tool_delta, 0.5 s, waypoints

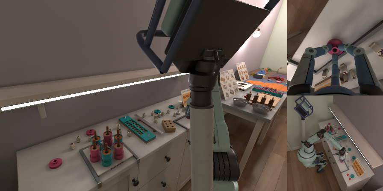R 394 547 982, 0 100 1, -81 0 59, 21, tips 0 -18 147, 16 9 147, -16 9 147. Base. Camera 573, 2 38 93, 100 -5 0

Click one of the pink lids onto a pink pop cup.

R501500478501500500483t500503499i495497498m506497498 B500499500
